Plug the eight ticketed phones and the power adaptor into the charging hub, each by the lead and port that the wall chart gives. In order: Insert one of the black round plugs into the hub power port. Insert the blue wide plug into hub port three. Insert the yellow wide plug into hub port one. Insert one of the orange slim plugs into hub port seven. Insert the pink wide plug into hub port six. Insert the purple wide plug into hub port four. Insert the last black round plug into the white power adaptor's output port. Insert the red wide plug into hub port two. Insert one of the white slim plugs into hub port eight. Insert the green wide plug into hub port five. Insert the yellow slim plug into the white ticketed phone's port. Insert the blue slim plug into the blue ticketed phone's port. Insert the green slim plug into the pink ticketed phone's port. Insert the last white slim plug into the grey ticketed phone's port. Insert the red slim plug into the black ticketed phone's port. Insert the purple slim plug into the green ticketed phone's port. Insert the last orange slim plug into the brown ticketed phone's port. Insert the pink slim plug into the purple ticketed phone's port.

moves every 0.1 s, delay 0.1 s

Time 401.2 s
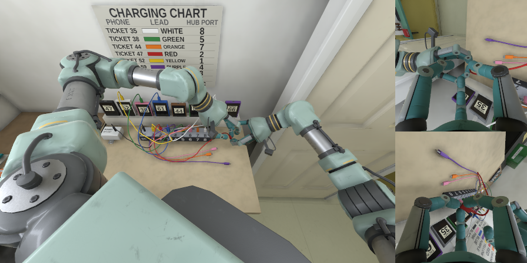C550 R533620339421561501439421501010t500488632i513506632m487506632e595588269 L528601335562579499431553451032t500524646i520488647m480488647e422552345 E533550

L501508504502499509500t500499500i498501500m502501500
Rt500501499i495499497m505498497 L502512506502499513500t500498499i496502498m503502498
L503514507502499514500t500493498i491505497m508505497
L502515506501500510500t500501500i499500500m500501500
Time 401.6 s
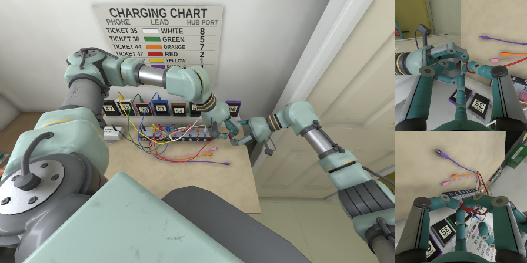C550 R533620339421561501439421501010t500488631i513506632m487506632e595588269 L528605337551586500425545451022t500521645i515491645m484491645e429551347 E533550

L502516504t500497499i496502498m504503498
L502515502t500502502i505497502m496498502
L503512500m497498502
Rm505499497 L503506499
